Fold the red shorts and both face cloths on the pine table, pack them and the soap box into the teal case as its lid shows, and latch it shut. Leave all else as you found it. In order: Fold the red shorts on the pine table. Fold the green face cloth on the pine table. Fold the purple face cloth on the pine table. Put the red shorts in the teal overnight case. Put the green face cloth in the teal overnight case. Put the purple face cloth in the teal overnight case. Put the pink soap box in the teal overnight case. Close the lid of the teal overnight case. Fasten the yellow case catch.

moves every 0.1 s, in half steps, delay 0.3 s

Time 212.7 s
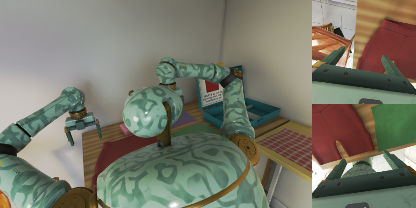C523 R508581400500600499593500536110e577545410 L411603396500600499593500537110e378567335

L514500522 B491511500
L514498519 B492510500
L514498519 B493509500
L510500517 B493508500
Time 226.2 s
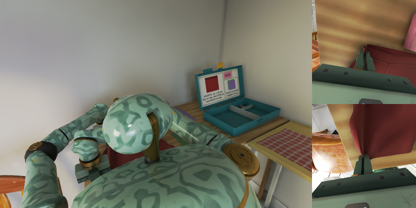C523 R435625353498600500590502544004e499565388 L422629424495599510590500544006e393583354

R521458508498500504500 L512474504505498504500
R526456512e530488519 L515474505
R530458514498500504500e533488520 L519476507504500502500
R533460515498500504500 L519476507504500502500
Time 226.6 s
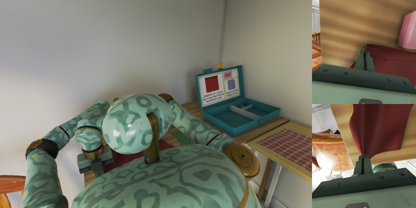C523 R438616354495600498590505544004e503560390 L424624424493599512590501544005e394581355

R538460516498500504500 L520476509505500504500
R542464519 L522478510505500504500
R546466521499500503500 L525480510505500504500
R549466522498500504500 L528480511505500504500
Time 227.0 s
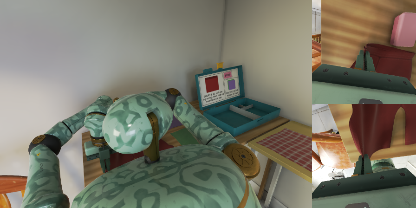C523 R444608357492600497590509544004e511557394 L427620426491598515590502545005e397577356

R552470524498500504500 L529482513505500504500
R556474527498500504500 L530484514504500502500
R559478527498500504500 L530486514504500502500
R560482529 L533488515505498504500
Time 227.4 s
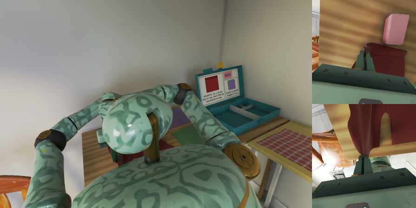C523 R455600363489599495589512544004e523553399 L433615429487598518589503545005e402574358

R562488528497500502500 L534492514507498503500
R563492530498500504500 L534494514507500503500
R563496530498500504500 L534494517505500504500
R563500530498500504500 L535496516505500504500
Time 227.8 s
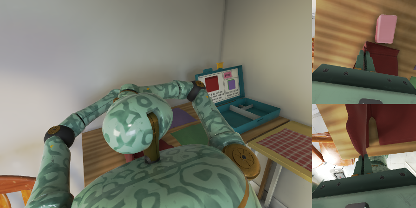C523 R466596368486599494589515544004e538553404 L439613432485597520589504545005e409572361

R562504528 L534500514505500504500
R560510529499500503500 L532504513505500504500
R559514527498500504500 L532506513507500503500
R558518526498500504500 L532508513507500503500
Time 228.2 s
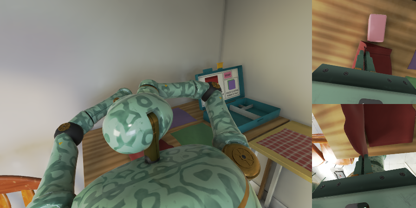C523 R482595376482598492588520543004e555556407 L448612436482595524589505546005e416571364

R552522524498500504500 L529510513505500504500
R550524524 L526510512505500504500
R546528521498500501500 L523512511505500504500
R544530518498500504500 L522516510504500502500
